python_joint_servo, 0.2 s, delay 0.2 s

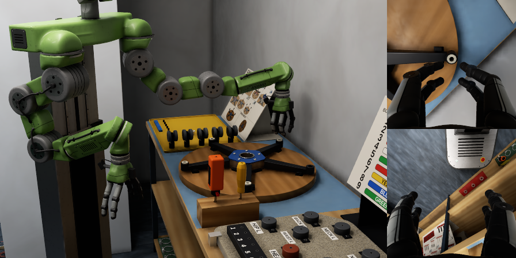R joints -5 -66 70 111 117 152 32, 266 -180 53, 0 0 -100, 0 100 0, 126, tips 18 -74 147, 18 74 147, -18 74 147, -18 -74 147. L joints 41 43 39 21 44 -124 -100, 541 595 117, 5 3 -100, 21 98 4, 30, tips 18 23 147, 18 -23 147, -18 -23 146, -18 23 147. Torso joints 660. Base. Camera 1159 -1303 782, -46 83 -32, 88 48 -1
right.servo_j([-0.088, -1.153, 1.215, 1.929, 2.040, 2.645, 0.557])
right.gripper.move(0.126)
right.move_thumb(0.018, -0.074, 0.147)
right.move_index(0.018, 0.074, 0.147)
right.move_middle(-0.018, 0.074, 0.147)
right.move_ring(-0.018, -0.074, 0.147)
left.servo_j([0.716, 0.757, 0.679, 0.359, 0.762, -2.156, -1.748])
left.gripper.move(0.030)
left.move_thumb(0.018, 0.023, 0.147)
left.move_index(0.018, -0.023, 0.147)
left.move_middle(-0.018, -0.023, 0.146)
left.move_ring(-0.018, 0.023, 0.147)
torso.move(0.660)
base.move(0.000, 0.000, 0.000)

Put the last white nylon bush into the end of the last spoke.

right.servo_j([-0.085, -1.152, 1.216, 1.927, 2.041, 2.644, 0.554])
left.servo_j([0.730, 0.755, 0.681, 0.361, 0.764, -2.158, -1.760])
base.move(0.005, -0.006, 0.000)
